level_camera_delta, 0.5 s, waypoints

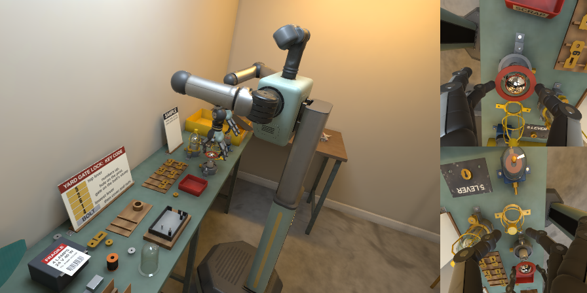R 118 642 1460, 1 100 -1, 93 -1 -37, 42, tips 0 -31 145, 23 103 129, 0 29 146, -23 103 129. L 74 701 1267, 0 100 0, -97 0 24, 68, tips 0 47 145, 23 -78 145, 0 -39 147, -23 -79 145. Base. Camera 824, 8 46 89, 99 -16 0

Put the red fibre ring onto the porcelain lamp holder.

R500500500500500500501t500500500i500500499m500501500r500499500 L499556499500500501485t500492499i500500499m500510499r500500500 B500500500
